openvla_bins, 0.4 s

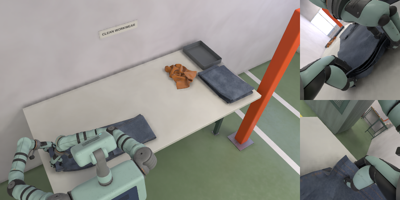R -568 407 1677, 9 60 79, -85 46 -25, 7, tips 13 34 102, 17 52 104, 4 54 104. L -638 329 1742, 9 60 79, -85 46 -25, 7, tips 15 -34 102, 18 -52 104, 3 -54 104. Base. Camera 1554, 3 -66 -75

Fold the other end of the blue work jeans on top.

129 117 116 124 124 131 0 128 128 128 128 128 128 128 128 128 130 117 117 125 125 132 0 128 128 128 128 128 128 128 128 128 128 128 128
